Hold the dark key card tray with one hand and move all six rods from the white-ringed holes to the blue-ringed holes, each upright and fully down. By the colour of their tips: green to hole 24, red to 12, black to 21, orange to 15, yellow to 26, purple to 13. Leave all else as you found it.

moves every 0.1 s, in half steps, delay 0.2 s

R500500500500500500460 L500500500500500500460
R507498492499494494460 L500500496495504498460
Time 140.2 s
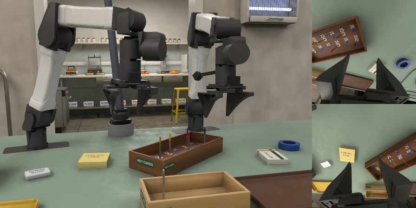C508 R479534442501600500592499538075 L546540452499600499593501537075

R522496481500486482460 L502502486488508497467
R542496458502476466477 L499502478474516492500
R566494429502464448500 L494500468462524489500
R588496401500454429500 L485498463451532486500
R604498378497446415500 L478496457442538485500
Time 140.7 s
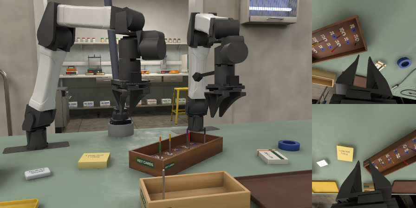C508 R481534438507600501591493542025 L546540452500600494594502534026

R610512364497444409500 L473496462442538485500
R611526357494446408500 L472500469447536485500
R600536366494452412500 L477504480457530489500
R588540381495458420500 L485508492472522491500
R560540407499470441500 L493506499484512494500
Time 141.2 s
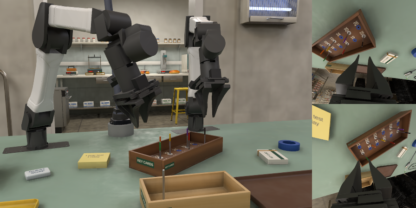C508 R494538415546589508570459559025 L540541451502594467599502512026

R533540434502486468500 L496504502494506496500
R512530461504494485500 L501502502
R504520480505498496500
hold
hold
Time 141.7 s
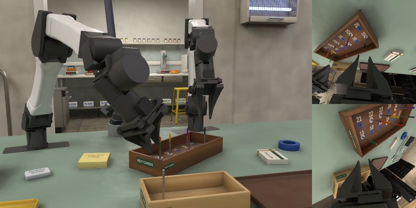C508 R501547400565575515551443564025 L538542452501592460600501506026

R504500503
R507504501499500498500
R512512501499502498500
R513524500499504498500
R518536500499506498500
R519542502
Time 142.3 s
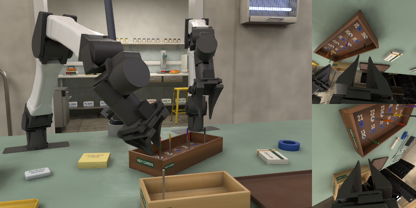C508 R501549399565574515551442564025 L538542452501592460600501506026

R518542505
R513534509498504501500
R507526510501502502500
R503516507
hold
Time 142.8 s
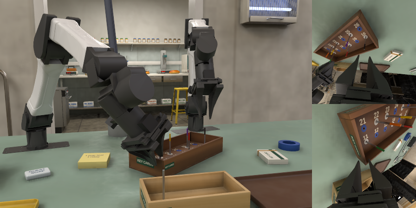C508 R503556402565575515552442563025 L538542452501592460600501506026

hold
R501504497498502501497
hold
R501504497498502501497
hold
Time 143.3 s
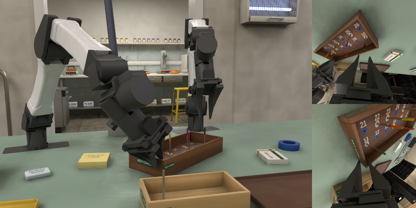C508 R503557403565575516552442562022 L538542452501592460600501506026

R503502496498502501497
hold
R503500496500502500497
hold
hold
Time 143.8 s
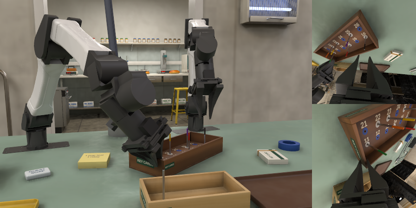C508 R503557403564575516552442563016 L538542452501592460600501506026

hold
L501510488495500498500
L500524480491500500500
L497542470487498502500
L495554465486498502500
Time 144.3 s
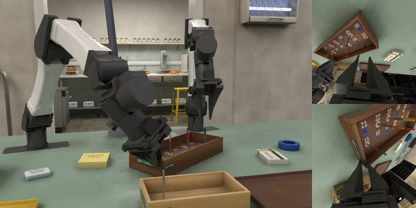C508 R503557403564575515552442563016 L538543452501592460600501506026

L494556478492498502500
L494552496498498501500
L496536502501498502500
L497520504
hold
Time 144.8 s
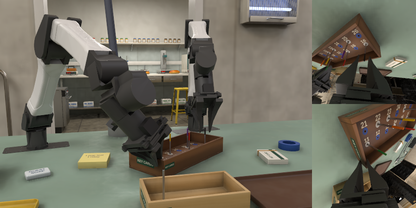C508 R503557403564575515552442563015 L537553451501592460600501506026

L497502495498498501474
hold
hold
hold
hold
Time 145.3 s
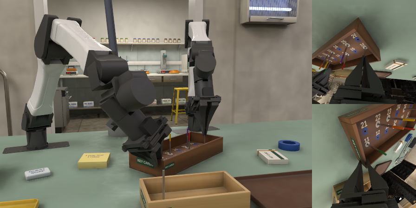C508 R503557403564575515552442563015 L537555452502592461600501506003

hold
L498492505503502501500
L500480518507504501500
L502456528512502501500
L500434533516502501500
L492420519515500499500
L481416498
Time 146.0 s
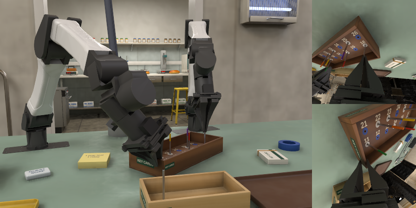C508 R503557403564575515552442563015 L538551452502592461600501506003

L463428464508504498500
L446444433504506498500
L428466419502510499500
L418484411499512498500
L408502409496514500500
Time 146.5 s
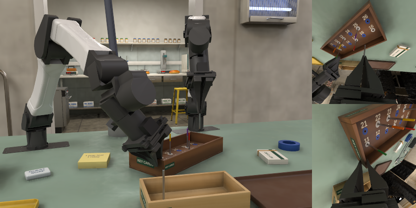C508 R503557403564575515552442563015 L531536444500593462600501501003

L400516406494514501500
L393534405492514502500
L390548404490514502500
L394560415490512502500
L403564431494512501500
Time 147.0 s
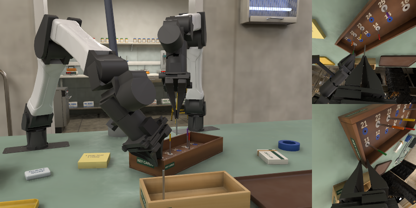C508 R503557403564575515552442563015 L510539426494592461599501488003

L426554451496508500500
L446540466497506499500
L471524481496502502500
L489514490
L496508497496500502500
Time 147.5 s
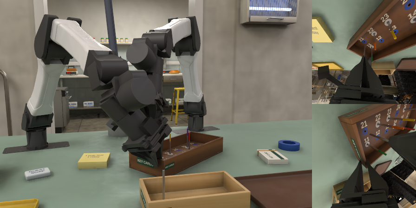C508 R503557403564575515552442563015 L496549418491592461598501481003

L498508501498500501500
hold
L498498496498500501500
L498496496
hold
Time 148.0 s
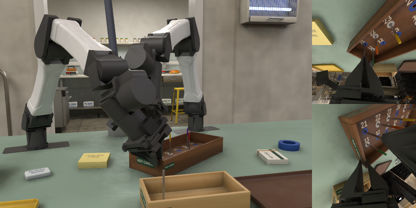C508 R503557403564575515552442563015 L496551418491592462598501480003

hold
L501498502500500500500
L500500504502500499500
L500498504
L499496503
L498498501500500500500
L497500499
L497504499
L500508500
L501510502
L500512504
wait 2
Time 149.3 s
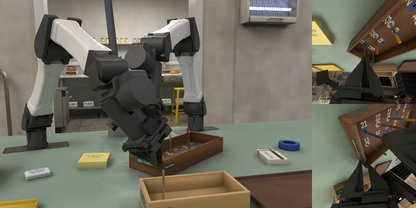C508 R503557403564575515552442563015 L496551419491592462598501480003

hold
hold
L498500492495502503500
L498502487492502506500
L500506491494502505500
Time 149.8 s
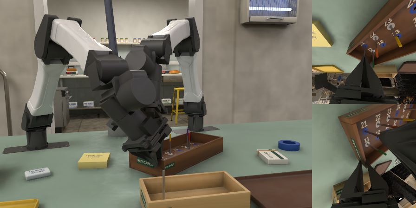C508 R503557403564575515552442563015 L496553419491592462598501480003

L501508497497504504523
L499508498
L499504498500504500500
hold
L496498497498502501500
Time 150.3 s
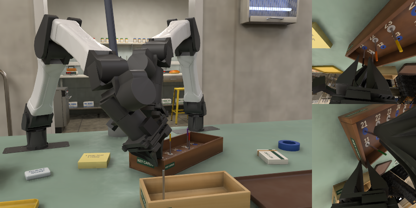C508 R503557403564575515552442563015 L497555419490592462598502480026

hold
hold
L501490506502502499500
L505478515505502497500
L507460519507504497500
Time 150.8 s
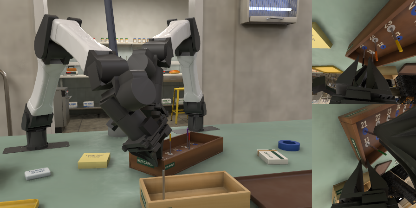C508 R503557403564575515552442563015 L497555419490592462598502479026

L509444520507506497500
L508444507502512499500
L507452492495522503500
L509466476487534506500
L512478464481542507500
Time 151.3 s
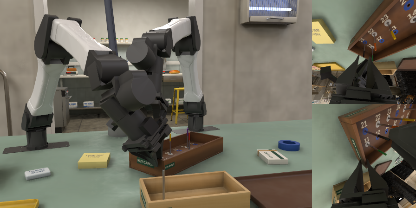C508 R503557403564575515552442563015 L497547419490592462597502478026

L513486458479546508500
L514494456479542508500
L512506461481534507500
L510518464486522507500
L504530471487512506500
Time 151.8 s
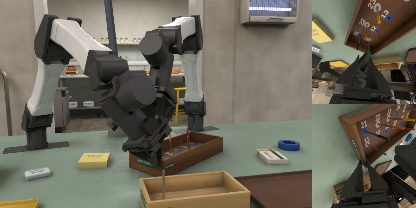C508 R503557403564575515552442563015 L501545414479588458591502458026

L498538477489506505500
L495542489495502503500
L496538500500502500500
L496526502
hold
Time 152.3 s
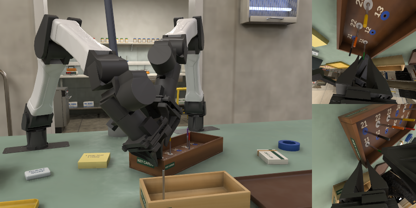C508 R503557403564575515552442563015 L503552412476587457589502455026

L497508499500500500500
L496502497498500501474
L497502495
hold
hold
